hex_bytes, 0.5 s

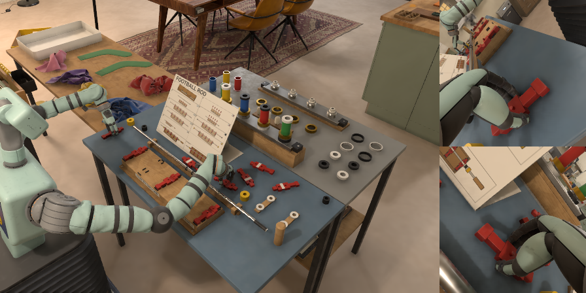R 27 1087 1084, 0 100 0, 60 0 80, 29, tips 13 16 105, 18 58 105, 3 57 105. L -530 1086 1422, 0 100 -1, -69 0 73, 29, tips 13 -16 105, 18 -58 106, 3 -58 106. Base. Camera 1089, 0 64 77, 100 0 0

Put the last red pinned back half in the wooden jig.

8117EC6DC7F57E97C7D6880C8617E38007DB7EA7FF7FD7F58047D56CB800800800D6F80E7637E47F68667E680C83B7F0800800800
